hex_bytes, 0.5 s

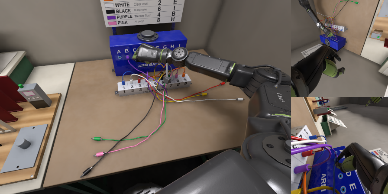R -44 373 575, -48 58 65, -85 -50 -19, 1, tips 16 36 124, 16 59 125, 7 45 62, -10 43 56, -22 42 51. L -417 22 399, -37 59 72, -84 -54 2, 14, tips 15 -26 124, 15 -68 126, 6 -43 74, -10 -40 66, -21 -39 60. Base. Head -26 49. Camera 505, 0 75 66, 100 0 0

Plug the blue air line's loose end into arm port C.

7D37ED820800800800FFF800800800800800800800800800800800800800800800800800800800800800DAC800800800800800800800800800800800800800800800800800800800800
